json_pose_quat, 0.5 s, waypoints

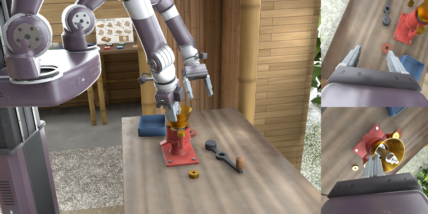R 399 10 161, 12 33 -94, 30 89 35, 5. L 498 285 144, 23 -52 -82, -92 -39 -1, 76. Base. Camera 453 -956 552, -9 93 -35, 100 8 -5
{"right": {"position": [0.399, 0.010, 0.161], "rotation": [0.030, 0.161, 0.970, 0.177], "gripper": 0.005}, "left": {"position": [0.498, 0.285, 0.144], "rotation": [0.161, 0.794, -0.529, 0.254], "gripper": 0.076}, "base": [0.000, 0.000, 0.000]}

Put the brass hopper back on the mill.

{"right": {"position": [0.399, 0.010, 0.151], "rotation": [0.029, 0.161, 0.970, 0.179], "gripper": 0.004}}
